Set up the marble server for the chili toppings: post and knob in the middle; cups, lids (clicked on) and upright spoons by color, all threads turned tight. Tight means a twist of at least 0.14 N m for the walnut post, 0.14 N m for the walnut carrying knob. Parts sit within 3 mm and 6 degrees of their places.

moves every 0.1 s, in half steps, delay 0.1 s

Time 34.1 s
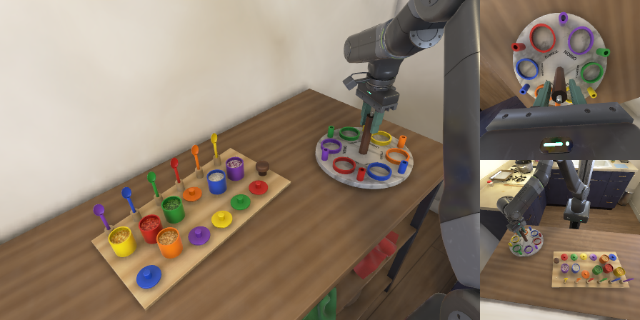C541 R590631432500600500461500592036e575523355

R499498498500396500500
R499498498500398500500
R499498498500398500500
R501498497500398500500
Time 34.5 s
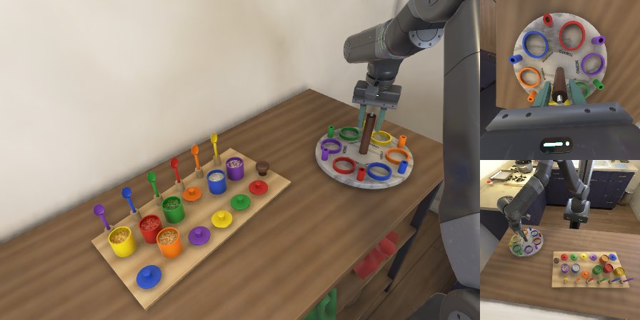C541 R590632432500600500407500538036e575523355

R499498496500398500500
R499498496500398500500
R499498498500398500500
R499498498500398500500
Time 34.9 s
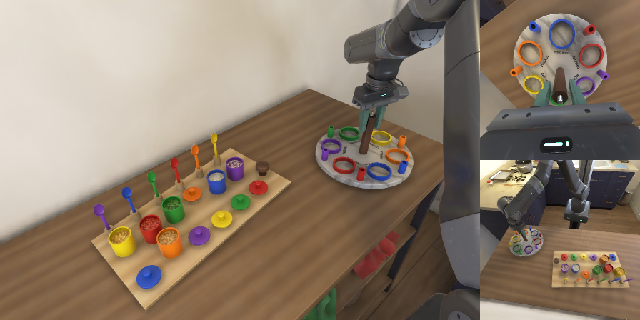C541 R590631431500600500407500462036e575523355

R501498497500398500500
R499498496500398500500
R501498497500398500500
R499498498500398500500
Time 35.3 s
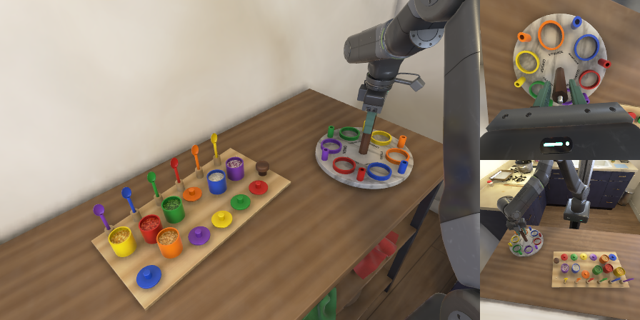C541 R590632431500600500460500408036e575523355

R499498498500398500500
R498498497500398500500
R499498496500398500500
R501498497501398502500
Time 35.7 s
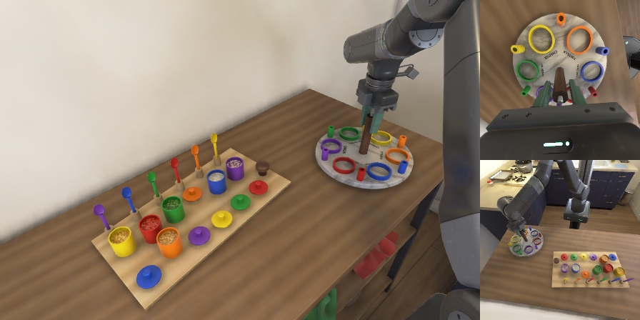C541 R590632431500600500536500407036e575523355

R501496497501398502500
R499496498500398500500
R499498498500402500500
R499500498500430500500
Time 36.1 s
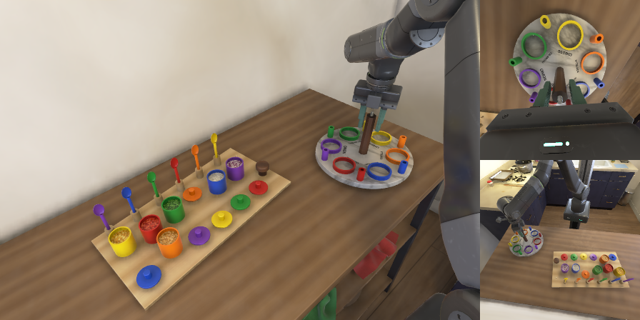C541 R590631431500600500591500458036e575523355

R501498497500462500500
hold
hold
hold
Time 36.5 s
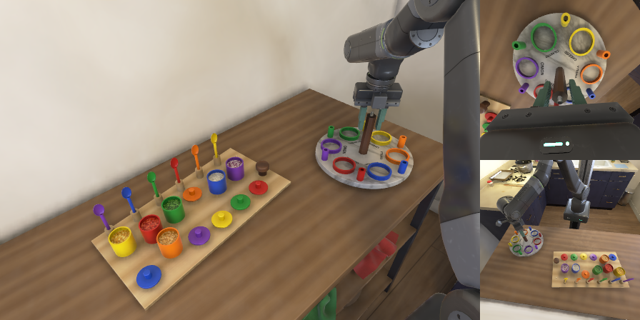C541 R590631431500600499598500482036e575523355

R499498498500500500464
hold
hold
hold
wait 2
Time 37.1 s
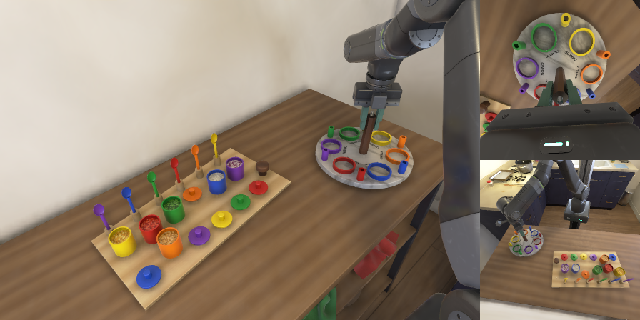C541 R590631432500600499598500482025e575523355

R499498496502522499500
R499498496502564499500
R499498496500592500500
R499498496502602499500
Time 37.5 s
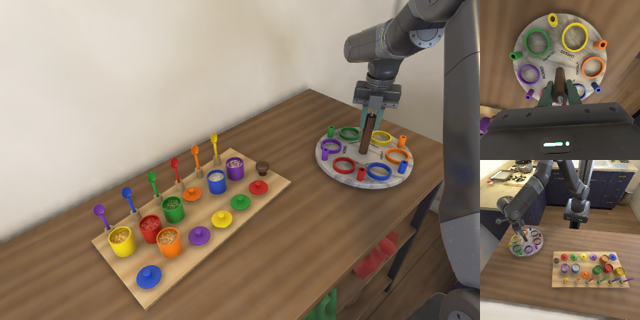C541 R590631432500600500588500453025e575523355

R499498496502602499500
R498498497500602500500
R498498497500602500500
R499498498500602500500
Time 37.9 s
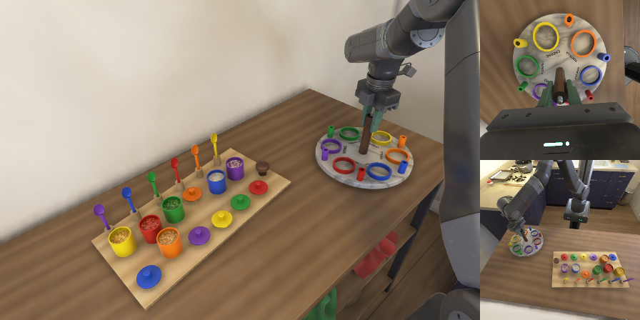C541 R590631431500600500530500405025e575523355

R499498498500604500500
R499498498500604500500
R499498498500602500500
R499498498499602498500
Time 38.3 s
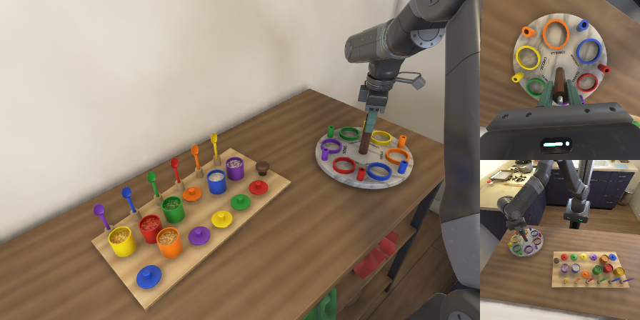C541 R590632431500600500455500411025e575523355

R499498498499602498500
R499498498500602500500
R499498498500602500500
R499498498500602500500
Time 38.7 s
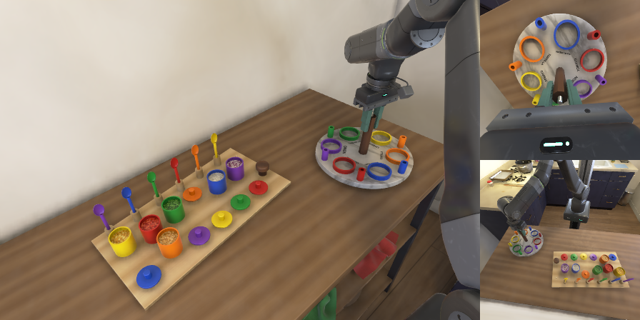C541 R590632431500600500405500468025e575522355

R500498500500602500500
R500498500500602500500
R500498500500602500500
R500498500500604500500
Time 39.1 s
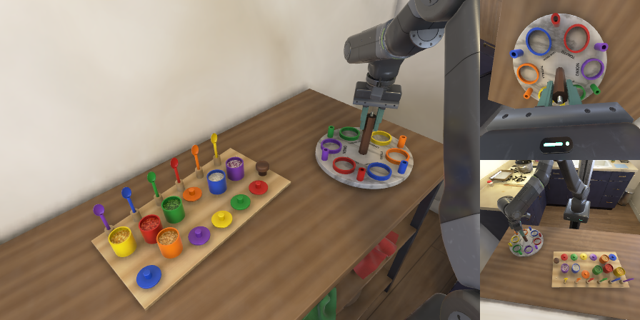C541 R590632431500600500410500543025e575522355

R500498500500604500500
R502498499500602500500
R502498499500602500500
R502498499500602500500
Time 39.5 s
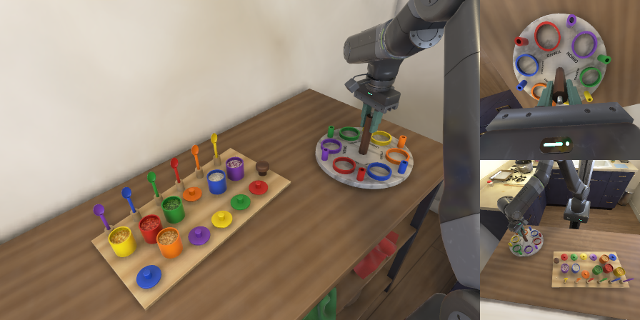C541 R589632431500600500466500594025e575523355

R502498499500602500500
R501498497500602500500
R501498497500602500500
R501498497500604500500
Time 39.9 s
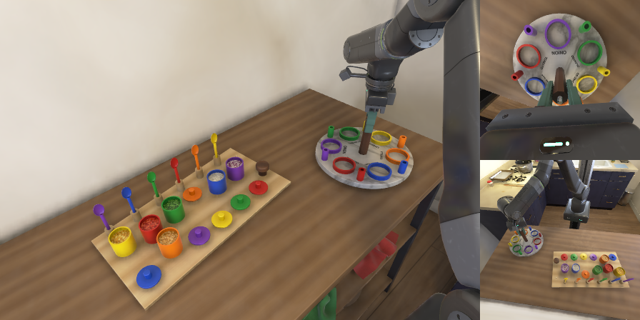C541 R589632431500600500541500591025e575523355

R501498497500604500500
R501498497500602500500
R501498497500584500500
R501498497500552500500
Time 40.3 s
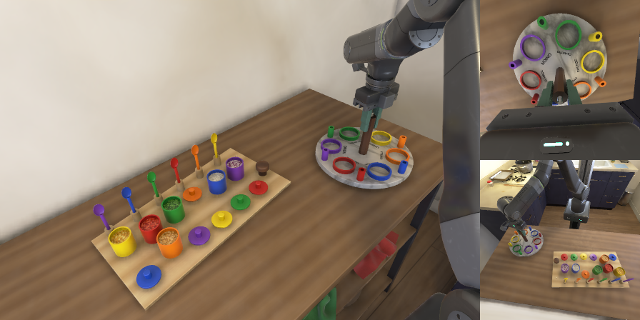C541 R590632432500600500593500538025e575523355

R501498497500526500511
hold
hold
hold
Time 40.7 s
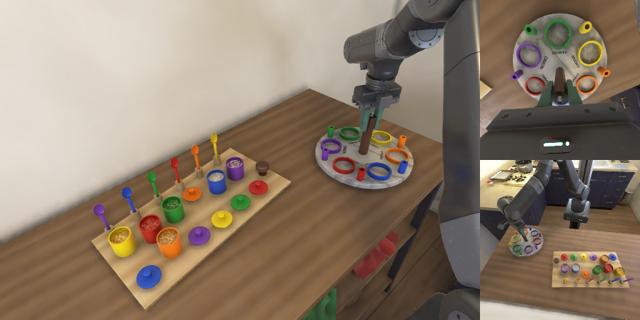C541 R590632432500600500598500521025e575523355

hold
hold
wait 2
R499498496500456500500
R499498496500412500500
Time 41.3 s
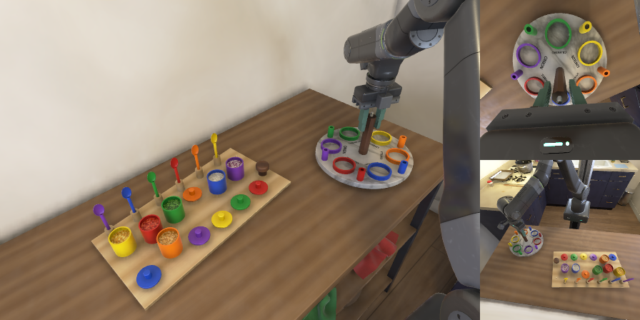C541 R590632432500600500597500525036e575523355

R499498498500396500500
R499498498500394500500
R501498497500394500500
R501498497500396500500
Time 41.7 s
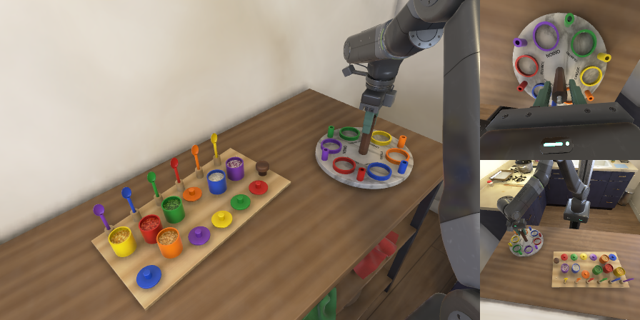C541 R590632431500600500551500586036e575523355

R499498498500396500500
R498498497500394500500
R499498496500394500500
R501498497500396500500
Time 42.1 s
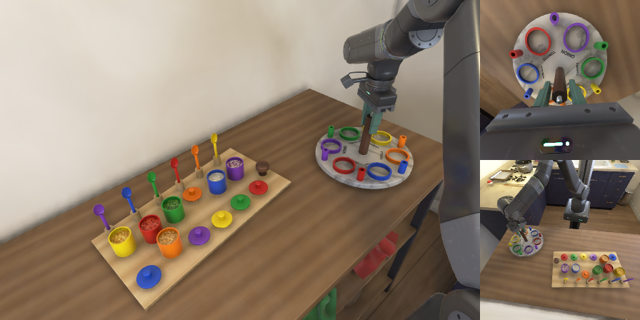C541 R590632431501600500474500597036e575523355

R499498498500396500500
R499498498500394500500
R499498496498394501500
R501498497498402501500
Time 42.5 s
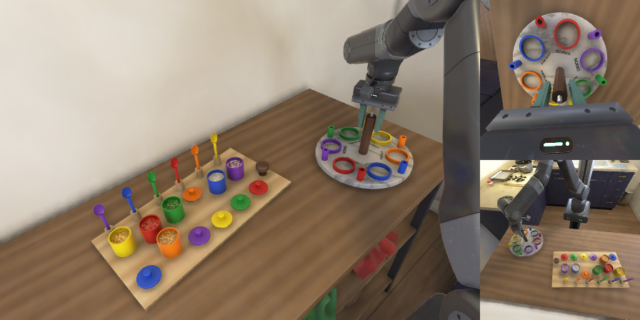C541 R590632431500600500413500549036e575523355

R499498498500430500500
R499498498500462500500
R499498496500484500500
R501498497
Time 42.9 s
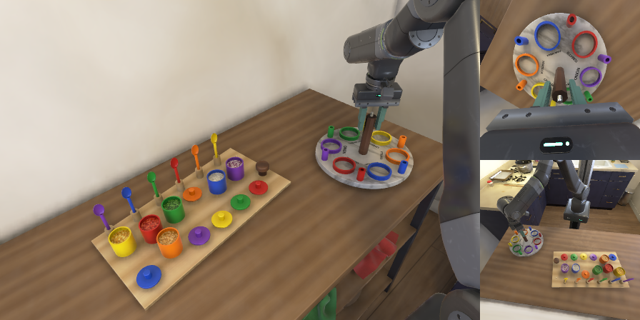C541 R590632431500600499400500506036e575523355

hold
R499498498500500500464
hold
hold
hold
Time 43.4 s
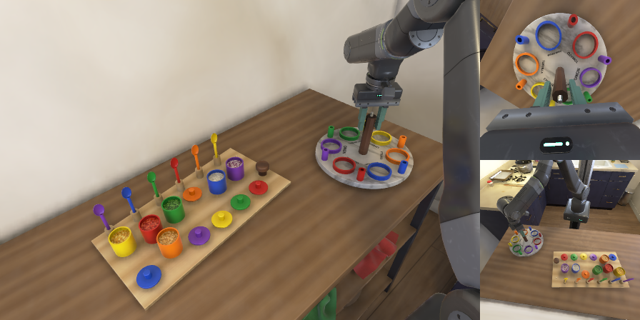C541 R590632432500600499400500505033e575523355

hold
hold
R499498496502506499500
R499498496502536499500
R501498497500566500500
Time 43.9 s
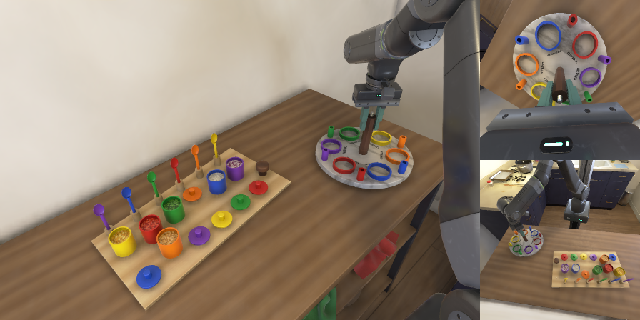C541 R590632432500600500400500507025e575523355

R501498497500580500500
R499498496502582499500
R499498496502582499500
R499498498500582500500
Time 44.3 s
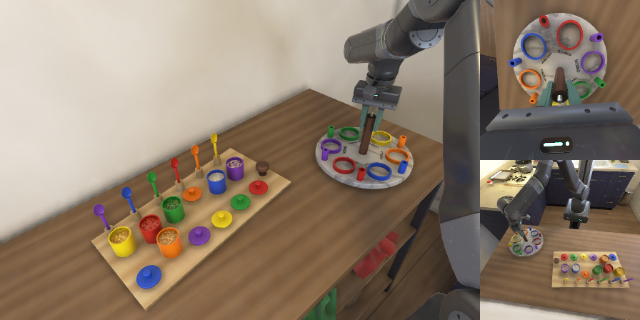C541 R590632431500600500419500558025e575523355

R499498498500582500500
R498498497502582499500
R499498498502580499500
R499498498500574500500
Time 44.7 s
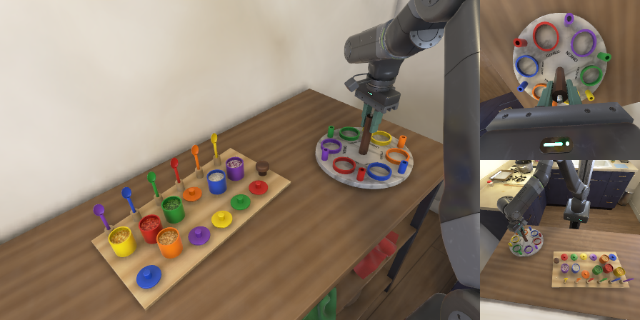C541 R590632431500600500468500595025e575523355

R499498498500566500500
R499498498500560500500
R499498498500552500500
R499498498499546498500
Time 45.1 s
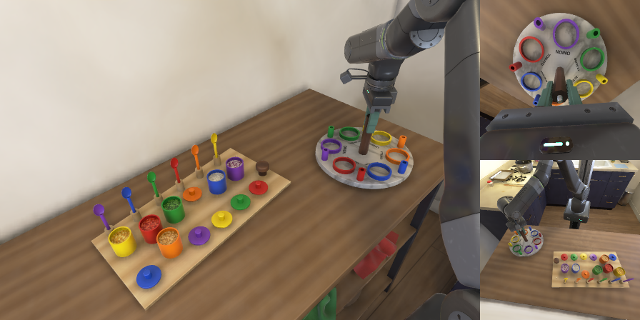C541 R590632431500600500517500598026e575523355

R501498497499538498500
R499498498500530500500
R501498497500518500500
hold
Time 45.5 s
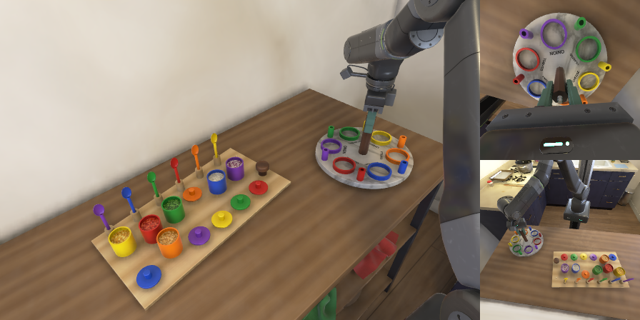C541 R590632431500600500544500590025e575523355

hold
R499498498500502500511
hold
hold
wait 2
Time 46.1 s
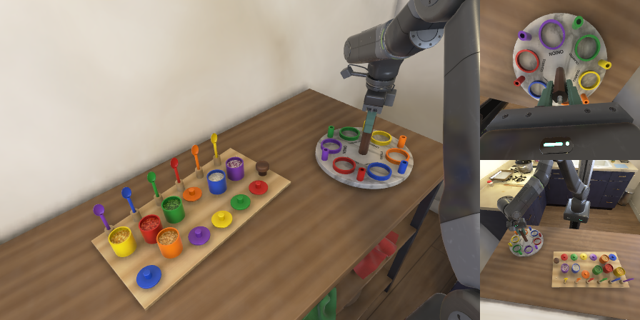C541 R590632431500600500546500589033e575523355

hold
R499496496
R499482496
R501464497
R499446498500498500500
